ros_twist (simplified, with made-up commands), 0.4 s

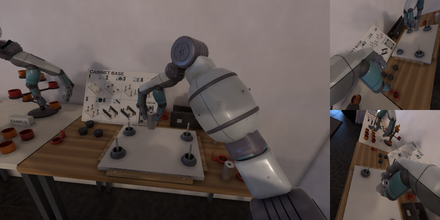R 718 101 182, 1 -1 -100, 16 99 -1, 21, tips 21 37 153, 34 79 154, 9 77 154. L 612 458 219, -1 -1 -100, -92 38 0, 52, tips 21 -22 154, 34 -94 155, 9 -94 154. Camera 282 -114 436, 85 32 -43, 38 -93 5

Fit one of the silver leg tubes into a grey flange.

right_twist: {linear: {x: -0.134, y: 0.202, z: -0.029}, angular: {x: 0.00, y: 0.00, z: 0.30}}
right_gripper: {position: 0.006}
right_thumb: {thumb_x: 0.000, thumb_y: 0.000, thumb_z: 0.000}
right_index: {index_x: 0.000, index_y: 0.000, index_z: 0.000}
right_middle: {middle_x: 0.000, middle_y: 0.000, middle_z: 0.000}
left_twist: {linear: {x: 0.000, y: 0.000, z: 0.000}, angular: {x: 0.00, y: 0.00, z: 0.00}}
left_gripper: {position: 0.052}
left_thumb: {thumb_x: 0.000, thumb_y: 0.000, thumb_z: 0.000}
left_index: {index_x: 0.000, index_y: 0.000, index_z: 0.000}
left_middle: {middle_x: 0.000, middle_y: 0.000, middle_z: 0.000}
